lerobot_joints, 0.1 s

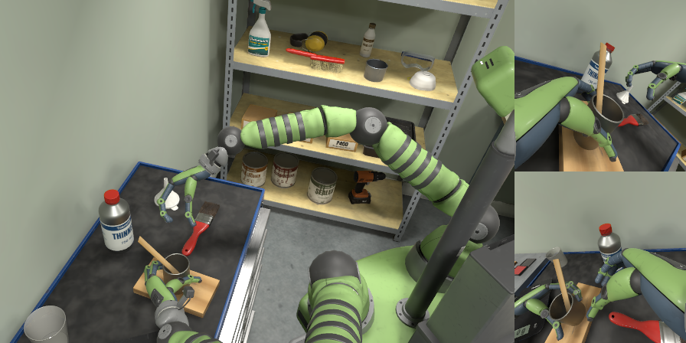R joints -41 71 29 59 -3 35 16, 394 501 150, -61 36 -71, 60 79 -12, 53, tips 14 7 146, 23 74 144, 6 75 143. L joints -25 -54 -90 132 27 28 -54, 291 539 66, 60 -65 -47, -76 -64 -8, 77, tips 15 9 143, 23 -82 144, 6 -85 144. Torso joints 441. Camera -391 747 1025, 66 -39 -65, -44 -89 9
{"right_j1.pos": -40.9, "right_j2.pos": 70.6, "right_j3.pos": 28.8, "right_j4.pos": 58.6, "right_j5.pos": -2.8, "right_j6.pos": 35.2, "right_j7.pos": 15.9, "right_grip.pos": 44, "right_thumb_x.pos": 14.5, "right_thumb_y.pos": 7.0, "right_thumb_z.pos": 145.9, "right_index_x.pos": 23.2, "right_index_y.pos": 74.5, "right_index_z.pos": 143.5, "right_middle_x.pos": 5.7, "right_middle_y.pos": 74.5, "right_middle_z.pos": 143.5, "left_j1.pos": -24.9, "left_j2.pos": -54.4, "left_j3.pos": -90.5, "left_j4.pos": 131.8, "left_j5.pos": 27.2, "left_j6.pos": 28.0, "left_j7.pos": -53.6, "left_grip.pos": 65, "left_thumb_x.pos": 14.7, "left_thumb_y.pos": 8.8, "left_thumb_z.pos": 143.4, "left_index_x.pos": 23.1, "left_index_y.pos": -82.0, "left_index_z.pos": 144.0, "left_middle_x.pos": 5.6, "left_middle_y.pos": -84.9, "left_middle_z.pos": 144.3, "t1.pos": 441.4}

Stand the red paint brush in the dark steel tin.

{"right_j1.pos": -46.0, "right_j2.pos": 67.6, "right_j3.pos": 20.3, "right_j4.pos": 60.2, "right_j5.pos": -8.3, "right_j6.pos": 35.5, "right_j7.pos": 19.0, "right_grip.pos": 44, "right_thumb_x.pos": 14.5, "right_thumb_y.pos": 6.0, "right_thumb_z.pos": 145.2, "right_index_x.pos": 23.2, "right_index_y.pos": 74.0, "right_index_z.pos": 143.5, "right_middle_x.pos": 5.7, "right_middle_y.pos": 74.6, "right_middle_z.pos": 143.4, "left_j1.pos": -24.9, "left_j2.pos": -54.3, "left_j3.pos": -90.5, "left_j4.pos": 131.8, "left_j5.pos": 27.3, "left_j6.pos": 28.0, "left_j7.pos": -53.6, "left_grip.pos": 52, "left_thumb_x.pos": 14.8, "left_thumb_y.pos": 3.5, "left_thumb_z.pos": 144.7, "left_index_x.pos": 22.5, "left_index_y.pos": -76.0, "left_index_z.pos": 142.9, "left_middle_x.pos": 5.4, "left_middle_y.pos": -82.4, "left_middle_z.pos": 144.0, "t1.pos": 441.4}
